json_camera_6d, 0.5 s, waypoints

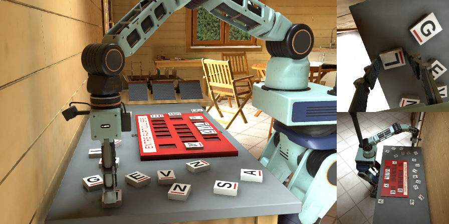R -129 165 738, 1 97 23, -13 -23 96, 66. Base. Camera 359, 0 -97 -23
{"arm": {"position": [-0.129, 0.165, 0.738], "rotation": [-0.992, 0.042, -0.121, -0.128, -0.230, 0.965], "gripper": 0.066}, "base": [0.000, 0.000, 0.000]}

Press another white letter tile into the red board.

{"arm": {"position": [-0.130, 0.173, 0.740], "rotation": [-0.992, 0.039, -0.122, -0.128, -0.229, 0.965], "gripper": 0.044}, "base": [0.000, 0.000, 0.000]}
